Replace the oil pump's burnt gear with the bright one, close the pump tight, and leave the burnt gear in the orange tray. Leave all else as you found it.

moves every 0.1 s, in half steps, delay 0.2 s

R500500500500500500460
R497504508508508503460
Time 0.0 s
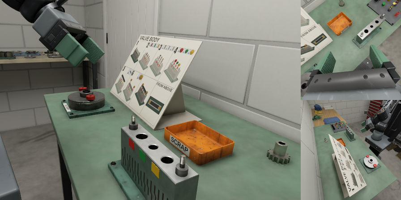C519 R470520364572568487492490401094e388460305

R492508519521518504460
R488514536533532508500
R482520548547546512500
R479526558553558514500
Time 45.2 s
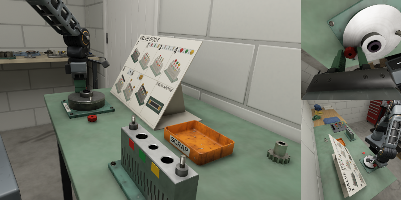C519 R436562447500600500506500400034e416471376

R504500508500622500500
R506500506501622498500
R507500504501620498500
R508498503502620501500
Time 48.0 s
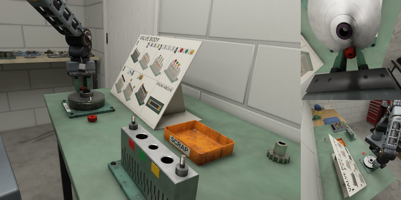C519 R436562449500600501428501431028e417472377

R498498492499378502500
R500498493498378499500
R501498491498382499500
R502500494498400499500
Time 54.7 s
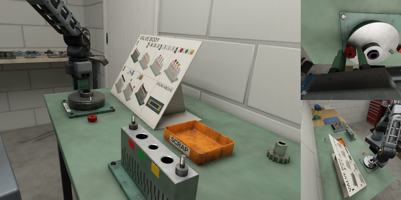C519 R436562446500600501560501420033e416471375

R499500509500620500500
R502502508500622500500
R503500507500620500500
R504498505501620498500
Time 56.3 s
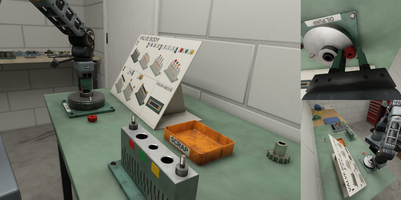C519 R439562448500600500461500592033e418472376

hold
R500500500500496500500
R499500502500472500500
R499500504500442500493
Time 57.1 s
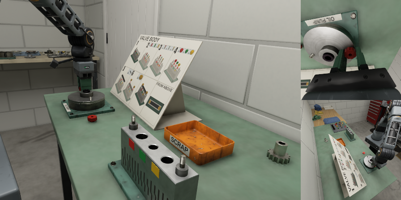C519 R439562448500600500431500572028e418472377

R492498502500380500500
R492498502500380500500
R491498499500378500500
R492498497500378500500
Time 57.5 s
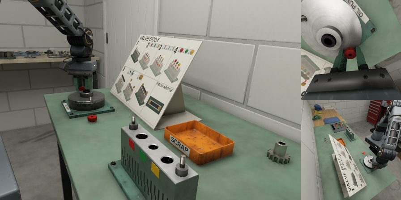C519 R437562449500600501400500491028e417472377

R493498496499380502500
R494498494499380502500
R496498492498378499500
R498498492498378499504
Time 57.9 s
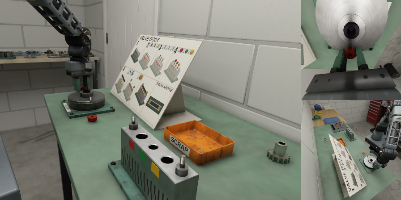C519 R436562448500600501444500417028e417472376

R498498492497380501500
R500498493499384502500
R502500494500400500500
R502500494500422500510
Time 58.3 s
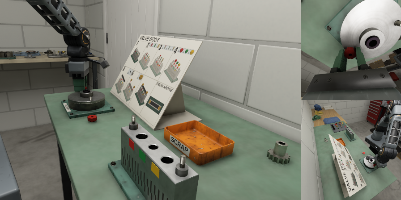C519 R436562447500600500530500405028e416471375

R502500497500456500505
R501498498500482500500
hold
R500500500
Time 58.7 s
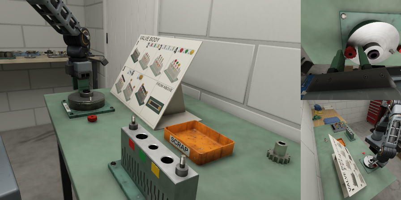C519 R436562446500600501570501429038e416470374

hold
hold
hold
R499500502500530500500
R498500503500562500500
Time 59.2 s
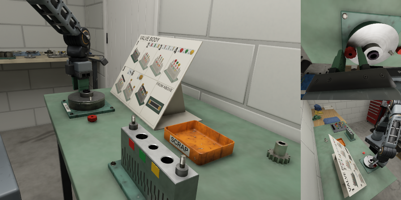C519 R436562446500600501571501430033e416470375

R497500505500590500500
R497500508500608500500
R499500509500618500500
R502500508500620500500
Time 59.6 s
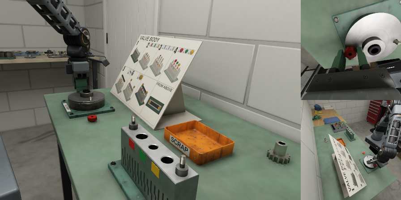C519 R436562447500600501528501404033e416471375

R503500507500622500500
R504500505500622500500
R507500504500620500500
R507500504501620498500
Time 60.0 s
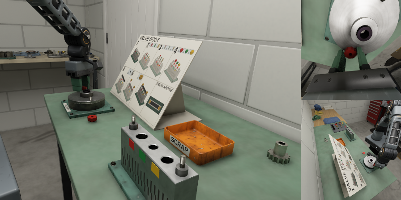C519 R436562448500600500443500418033e417472377

R508500503501622498500
R509500501502620501500
R508500498502620501500
R507500497500620500500
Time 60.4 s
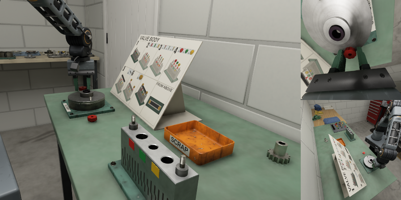C519 R437562449500600500400500494033e417473377

R505500496500622500500
R506500494500618500500
R506500494500600500500
R503498495501576498489
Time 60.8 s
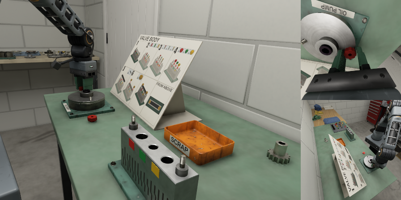C519 R439562448500600500433500574033e418472377

R501498498501544498500
R500500500500516500500
R500500500
R500500500500496500500
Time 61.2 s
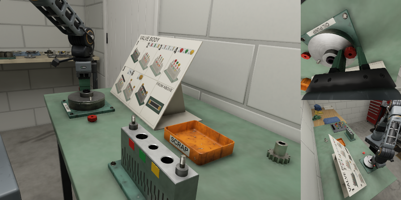C519 R440562448500600500473500596029e418472376

R499500502500472500492
R498500503500442500500
R497500505500412500500
R494500506499390502500
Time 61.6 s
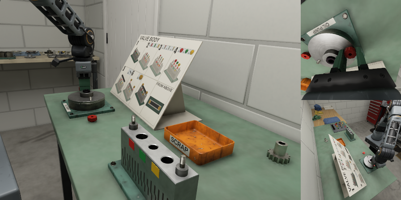C519 R439562448500600501460500592028e418472376

R492500504497382501500
R492500504498380499500
R492500502500380500500
R491500499500378500500
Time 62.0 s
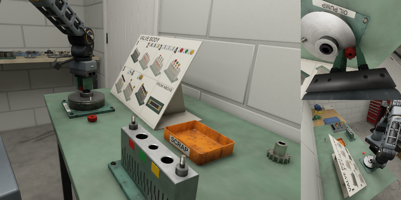C519 R438562449500600500406500535028e418473377

R492500497500378500500
R493500496498380499500
R493500496498380499500
R494500494500380500500
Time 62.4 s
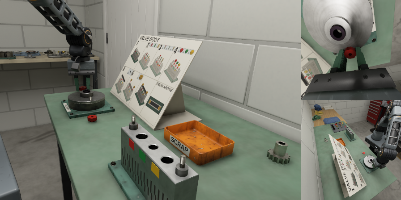C519 R437562449500600501414500449028e417472377

R496500492500378500500
R498500492498378499500
R500500493497380501500
R501500491497384501500
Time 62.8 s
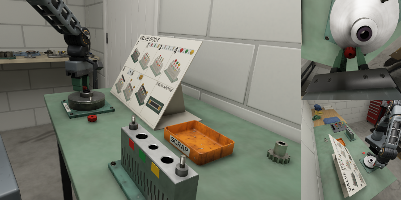C519 R436562447500600501486501401028e416471375

R502500494500400500500
R503500495500422500510
R502500497498456499505
R501500498498482499500
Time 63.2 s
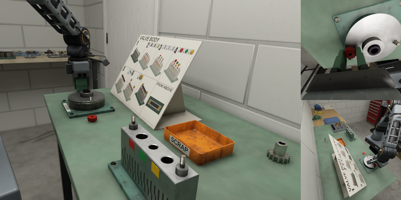C519 R436562446500600501561501420028e416470374

hold
R500500500500504500500
R499500502500530500500
R498500503500558500500
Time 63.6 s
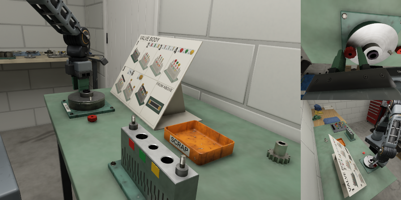C519 R436562446500600500571500430033e416470375

R498500506502588501500
R497500508502610501500
R499500509500620500500
R500500507500620500500
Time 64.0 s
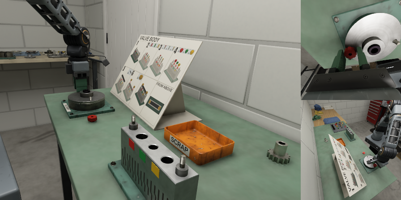C519 R436562447500600501528501404033e416471375

R503500507500620500500
R506498506500622500500
R506500506500622500500
R507500504501620498500
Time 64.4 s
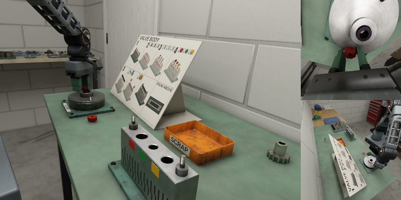C519 R436562448500600500443500418033e417472376

R508500503501620498500
R509500501502620501500
R508500498502622501500
R507500497500622500500
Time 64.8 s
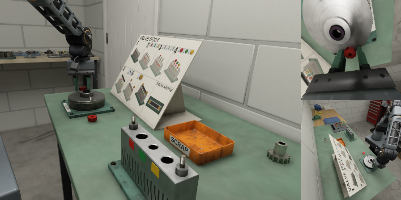C519 R437562449500600500400500493033e417472377

R505500496500620500500
R506500494500616500500
R504500493500600500500
R503500495500576500489
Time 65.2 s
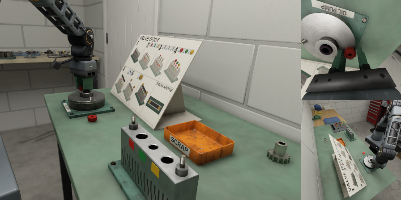C519 R439562448500600500432500574033e418472377

R501500498500544500500
R500500500500518500500
R500500500
hold
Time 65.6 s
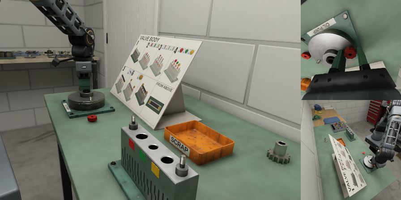C519 R439562448500600500473500596030e418472376

hold
R500500500501500498492
hold
hold
R499500502500470500500
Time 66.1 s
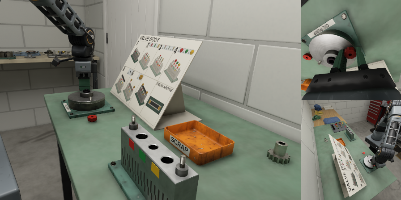C519 R439562448500600500474500597028e418472376

R498500503500438500500
R497500505500410500500
R494500506499392502500
R494500506499382502500
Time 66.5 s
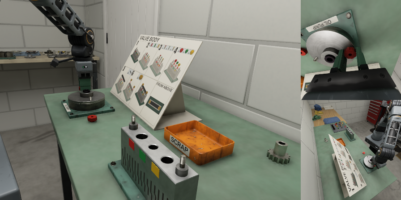C519 R439562448500600500446500584028e418472377

R492500504500380500500
R492500502500380500500
R491500499500380500500
R492500497500378500500
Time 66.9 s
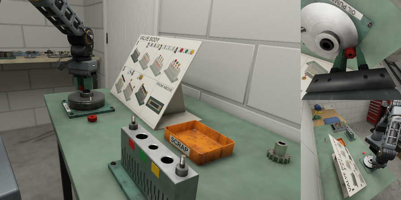C519 R438562449500600501401500514028e417472377

R492500497497378501500
R493500496498380499500
R494500494500380500500
R496498492499378502500
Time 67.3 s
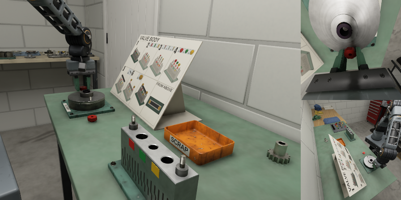C519 R436562448500600500428500431028e417472376

R498498492500378500500
R500498493500380500500
R501498491498384499500
R502498494498400499500
